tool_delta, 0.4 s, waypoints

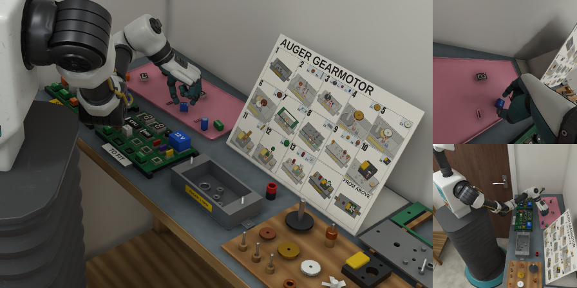R -18 1000 1595, 0 100 0, 100 0 -3, 15, tips 15 26 125, 15 68 125, 7 44 74, -10 40 67, -21 39 60. Base. Camera 1039, 4 58 81, 100 -6 0

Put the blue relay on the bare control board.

R500500512500500500490t500507500i500494500m500500500r500500500l500500500 B500500500
